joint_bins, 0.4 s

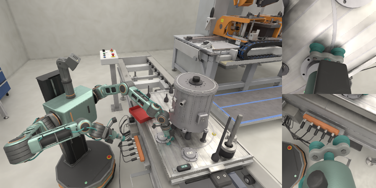R joints 122 39 77 112 42 -16 90, 532 -46 113, 25 65 -72, 97 -12 23, 40. L joints 120 -2 16 53 18 -44 -15, 775 172 10, 35 -4 -94, -12 -99 0, 40. Torso joints 444. Camera 994 -562 830, -45 73 -51, 86 52 -1

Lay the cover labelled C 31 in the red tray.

128 128 128 128 128 128 128 255 147 140 129 162 127 142 125 255 128
